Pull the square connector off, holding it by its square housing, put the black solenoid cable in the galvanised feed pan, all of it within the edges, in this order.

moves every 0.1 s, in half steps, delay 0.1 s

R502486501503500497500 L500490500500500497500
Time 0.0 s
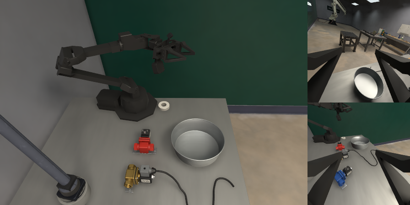C541 R474621287539527588592485464066 L523600420581510442443487418066

L495498490507506495500
L485510474516516490500
L475522455530528486500
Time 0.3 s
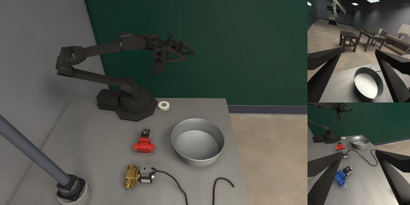C541 R474621287539527588592485464066 L523600420581510442443489419066

L469534439540538484500
L465538430545544481500
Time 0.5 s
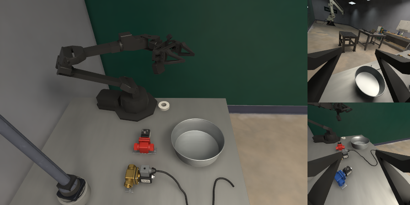C541 R474621287539527588592485464066 L521602416577512437437499423066

L463538426550548479500
L460536424552550476500
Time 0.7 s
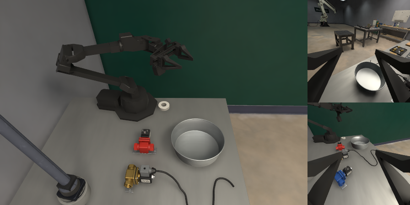C541 R474621287539527588592485464066 L519604412572516432430509429066

L460532424553550475500
L460526424553550472500
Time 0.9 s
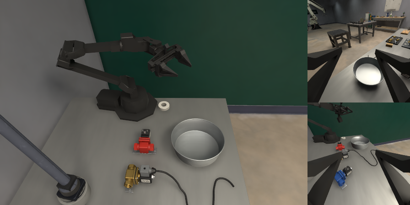C541 R474621287539527588592485464066 L515609405561524424421525444066

L462522425553548472500
L462524425553548472500
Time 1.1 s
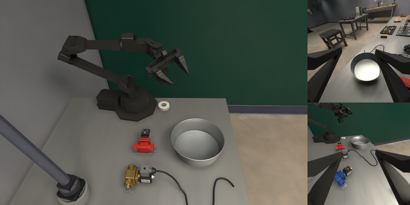C541 R474621287539527588592485464066 L513612400554530421417534456066

L460526424553548472500
L462526422552548471500
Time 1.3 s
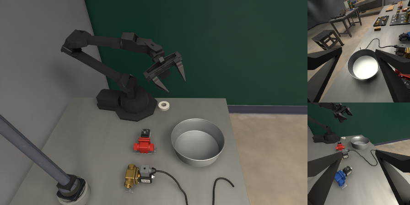C541 R474621287539527588592485464066 L509615394545539420414545473066

L463526423552548471500
L464524422552550468500
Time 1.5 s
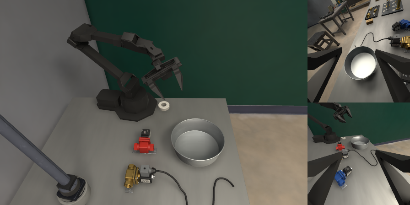C541 R474621287539527588592485464066 L505619389537549421415552492066

L464524422552550468500
L464524422550550469500
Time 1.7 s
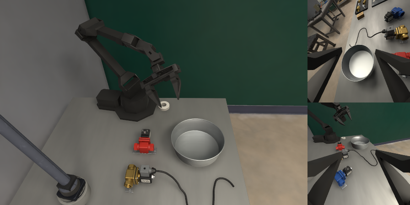C541 R474621287539527588592485464066 L502623383530558424419557512066

L464526422552550471500
L464526422552552471500
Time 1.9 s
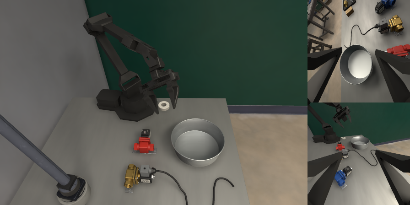C541 R474621287539527588592485464066 L498627376522569431427559536066

L464526422552552471500
L464526422552552471500
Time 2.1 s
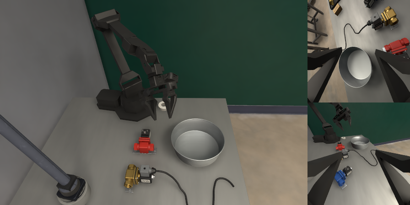C541 R474621287539527588592485464066 L494631370518578440438556554066

L464526422550552469500
L464526422550552469500
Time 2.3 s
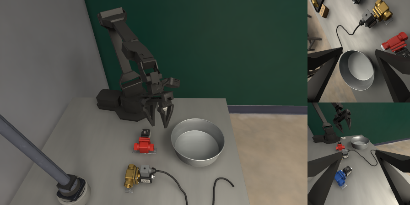C541 R474621287539527588592485464066 L491634365516585450450551570066

L464526422550552472500
L464526422550550472500
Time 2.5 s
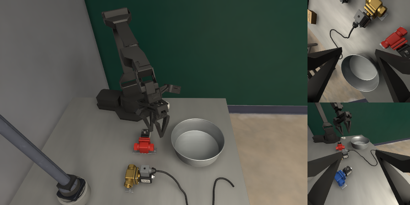C541 R474621287539527588592485464066 L489637361516589458462545581066

L464526422550550472500
L465524425546546474500
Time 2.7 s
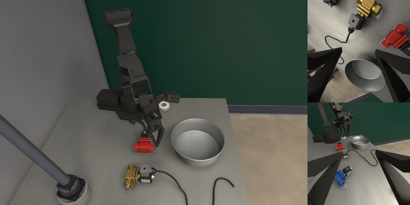C541 R474621287539527588592485464066 L486640356517594469476534591066

L467520432541542477500
L473514440535536480500
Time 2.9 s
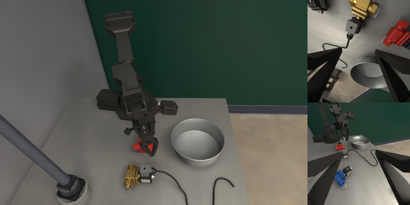C541 R474621287539527588592485464066 L483644349521596483494519598066

L478508449527530484500
L484500460519522487500
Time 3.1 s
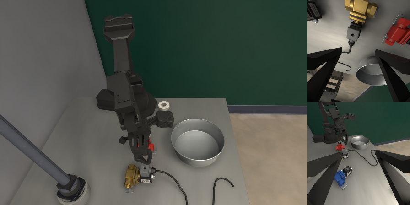C541 R474621287539527588592485464066 L481646345525597491504508600066

hold
hold
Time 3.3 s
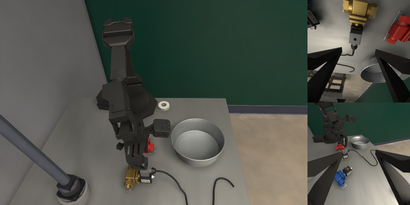C541 R474621287539527588592485464066 L480647343527596495509503600066

hold
L499488489496504499484
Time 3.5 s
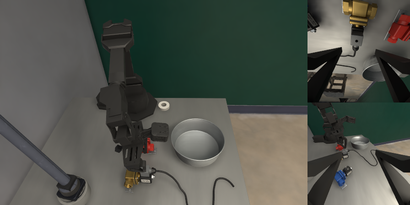C541 R474621287539527588592485464066 L479648342528596497510500599066

L498510487497510500500
L495532488498516499500
